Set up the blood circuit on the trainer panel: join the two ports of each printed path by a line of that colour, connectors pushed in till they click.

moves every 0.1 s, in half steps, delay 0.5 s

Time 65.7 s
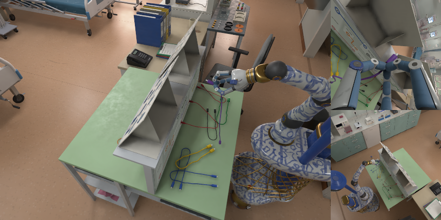C549 R555661424420554528503457590000t500492633i506504630m494507634e676665413

hold
hold
hold
hold
hold
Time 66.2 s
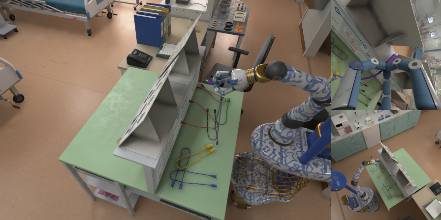C549 R555661424420554528503457590000t500492633i506504630m494507634e676665413

hold
hold
hold
hold
hold
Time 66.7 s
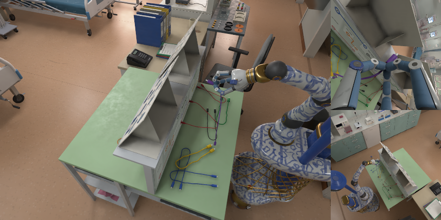C549 R555661424420554528503457590000t500492633i506504630m494507634e676665413

hold
hold
hold
hold
hold
